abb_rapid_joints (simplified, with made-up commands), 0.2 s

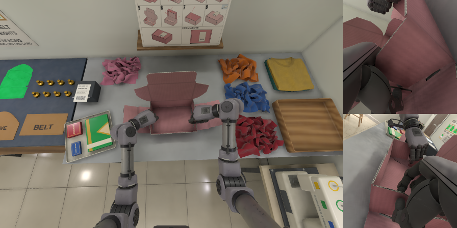R joints 13 1 101 52 -105 -67, 443 -125 862, -4 20 -98, 6 98 20, 0, tips 16 37 106, 21 50 107, 5 45 63, -12 43 56, -28 40 51. L joints -4 -8 109 38 -64 -89, 488 110 829, 57 -8 -82, -26 93 -27, 0, tips 9 -36 110, 21 -46 108, 5 -45 63, -12 -43 54, -28 -40 51. Torso joints 483. Base. Head 0 69. Camera 216 0 1571, 36 0 -93, 0 -100 0
T_ROB_R: MoveAbsJ [12.6,1.0,101.5,52.3,-105.4,-67.2], v10, fine, tool0;
T_ROB_R: g_MoveTo 0.0;
T_ROB_R: Set_thumb [16.2,36.8,106.2];
T_ROB_R: Set_index [21.2,50.4,107.3];
T_ROB_R: Set_middle [5.0,45.4,62.7];
T_ROB_R: Set_ring [-11.8,43.1,56.0];
T_ROB_R: Set_little [-27.7,39.8,50.6];
T_ROB_L: MoveAbsJ [-4.1,-8.3,108.7,37.7,-64.1,-88.9], v10, fine, tool0;
T_ROB_L: g_MoveTo 0.0;
T_ROB_L: Set_thumb [8.6,-35.5,109.9];
T_ROB_L: Set_index [20.7,-45.6,107.9];
T_ROB_L: Set_middle [5.0,-44.7,62.9];
T_ROB_L: Set_ring [-11.9,-43.3,54.2];
T_ROB_L: Set_little [-27.7,-39.8,51.3];
Set_torso [483.3];
Set_base [0.0,0.0,0.0];
Set_head [0.0,68.8];

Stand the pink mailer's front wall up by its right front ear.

T_ROB_R: MoveAbsJ [14.8,0.5,96.7,50.8,-106.0,-68.1], v100, fine, tool0;
T_ROB_R: Set_thumb [18.3,51.8,99.9];
T_ROB_R: Set_index [20.2,36.0,97.7];
T_ROB_R: Set_middle [5.0,45.4,63.2];
T_ROB_R: Set_ring [-11.7,43.2,56.1];
T_ROB_R: Set_little [-27.3,39.4,51.4];
T_ROB_L: MoveAbsJ [-3.3,-7.7,106.8,38.3,-64.6,-87.5], v40, fine, tool0;
T_ROB_L: Set_thumb [18.6,-54.4,98.1];
T_ROB_L: Set_index [20.1,-33.6,97.0];
T_ROB_L: Set_middle [5.0,-44.6,62.9];
T_ROB_L: Set_ring [-11.6,-43.4,55.4];
T_ROB_L: Set_little [-27.3,-39.5,51.6];
Set_torso [482.1];
Set_head [-0.1,68.8];
